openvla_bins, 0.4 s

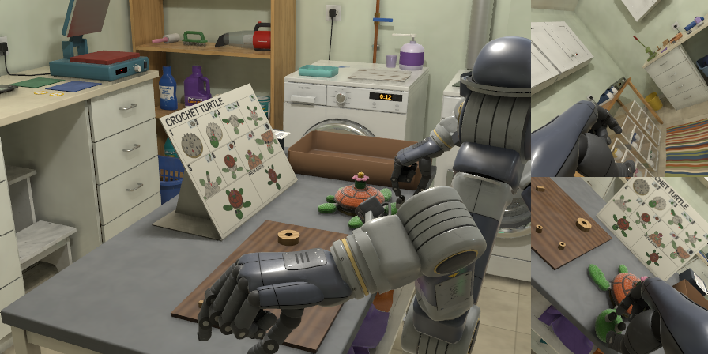R 337 36 1422, -6 93 36, -97 -13 19, 14, tips 15 26 124, 15 68 125, 7 43 73, -10 41 65, -21 39 59. L -34 168 619, -49 83 27, 87 44 23, 27, tips 15 -18 124, 15 -76 125, 7 -44 74, -10 -40 66, -21 -39 60. Base. Camera 597, 0 -94 -35

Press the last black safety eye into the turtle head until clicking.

130 137 131 128 128 128 39 128 128 128 128 128 128 128 128 129 128 127 129 128 128 128 128 128 128 128 128 128 72 128 128 128 128 128 128 128 128 128 128 128 128 128 128 128 128 128 128
